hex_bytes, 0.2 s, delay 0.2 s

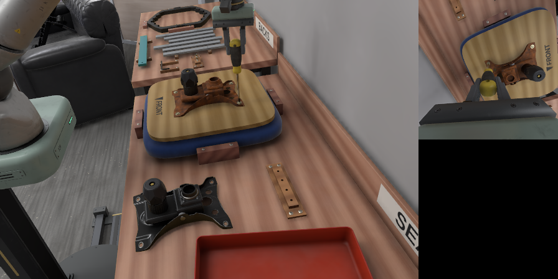R 36 364 944, 0 100 -1, -99 0 15, 31. Base. Camera 624, -7 58 81, 99 11 0

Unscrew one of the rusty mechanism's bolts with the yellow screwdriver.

7FF8078008067FC240CE2800800800
